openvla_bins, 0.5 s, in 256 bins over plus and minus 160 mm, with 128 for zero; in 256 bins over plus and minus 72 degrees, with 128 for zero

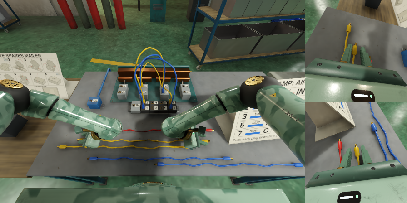R 242 181 553, 81 38 44, -3 79 -62, 29. L -333 175 557, -81 34 47, 3 -79 62, 26. Base. Head 0 52. Camera 573, 0 -62 -78

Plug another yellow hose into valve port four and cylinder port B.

130 134 136 128 128 128 67 125 134 136 128 128 128 60 128 128 128 128 128
